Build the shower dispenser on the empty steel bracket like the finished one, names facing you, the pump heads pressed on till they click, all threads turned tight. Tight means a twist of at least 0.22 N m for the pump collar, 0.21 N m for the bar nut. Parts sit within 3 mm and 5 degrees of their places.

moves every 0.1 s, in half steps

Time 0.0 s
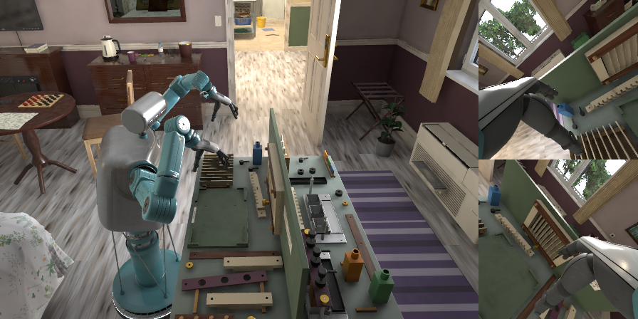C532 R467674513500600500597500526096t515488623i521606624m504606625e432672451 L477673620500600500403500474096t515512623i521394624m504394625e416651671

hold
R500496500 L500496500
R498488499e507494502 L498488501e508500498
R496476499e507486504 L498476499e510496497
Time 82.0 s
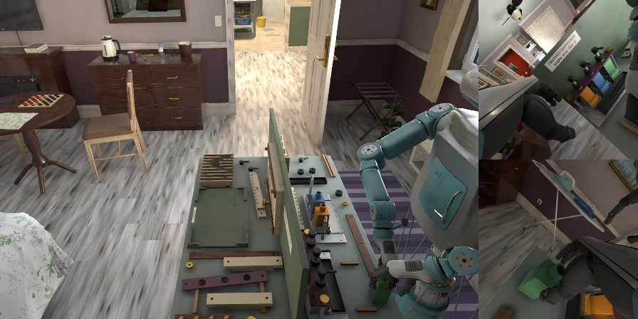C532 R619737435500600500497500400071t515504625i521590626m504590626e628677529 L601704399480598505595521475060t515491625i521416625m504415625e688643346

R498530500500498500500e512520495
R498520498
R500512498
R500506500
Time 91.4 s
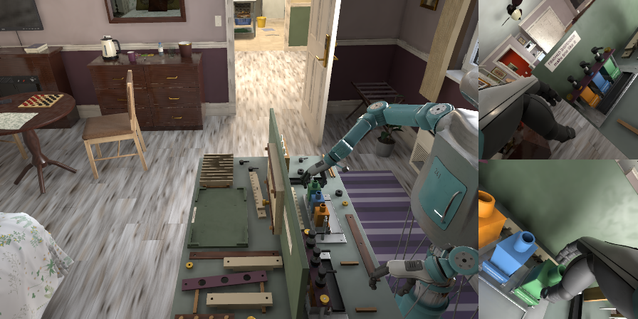C532 R582733561499600504400499499064t515507625i521586626m504586626e660664605 L601704399480598505595521475060t515491625i521416625m504415625e688643346

R500410500
R500404500
R500418500
R500440500
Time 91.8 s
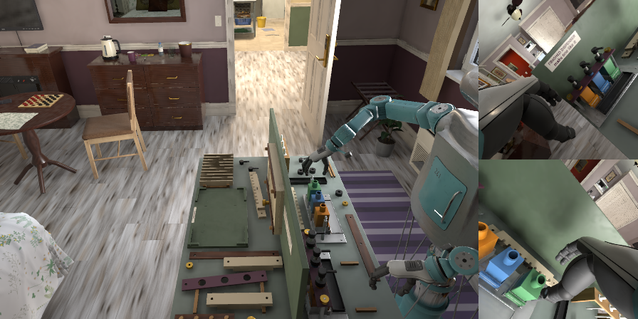C532 R582715561499600504400499499064t515507625i521586626m505586626e661658608 L601704399480598505595521475060t515491625i521416625m504415625e688643346

R500462500
R500480500
R498488500
hold
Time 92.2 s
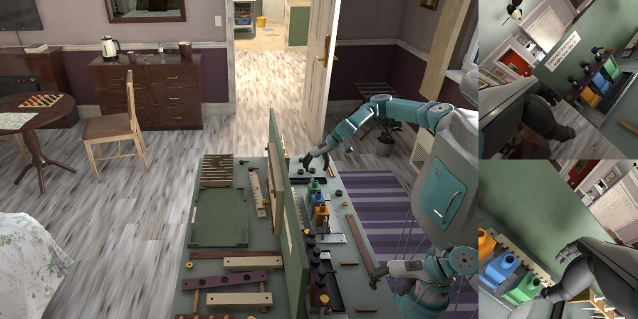C532 R582711561499600504400499499064t515507625i521586626m505586626e661656609 L601704399480598505595521475060t515491625i521416625m504415625e688643346

R500498500
hold
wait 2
B499502500
B498508498
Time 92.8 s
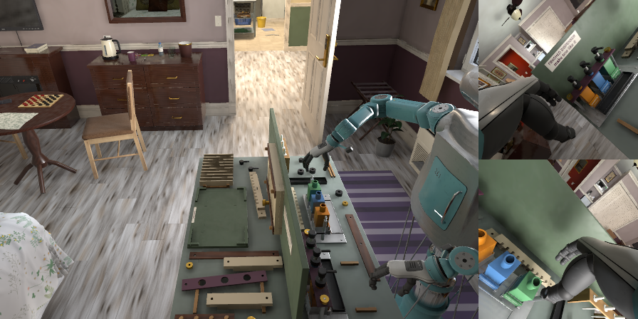C532 R582711561499600504400499499064t515507625i521586626m505586626e661656608 L601704399480598505595520475060t515491625i521416625m504415625e688643345

B496517496
B493527493
B490536491
R502498496 B488544490
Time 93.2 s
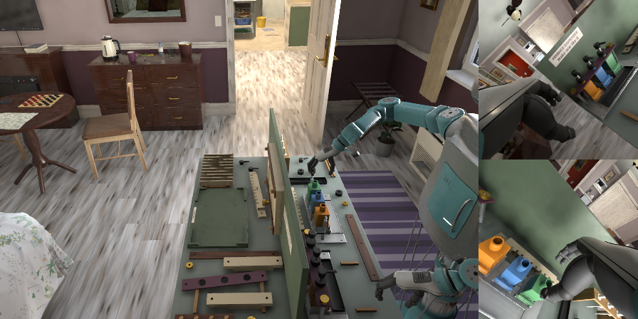C532 R587711551499600504400499501064t515507625i521586626m505586626e667656598 L603704388480598505594520473060t515491625i521416625m504415625e688643335

B487550488
B486556487
B485560486
B484563485
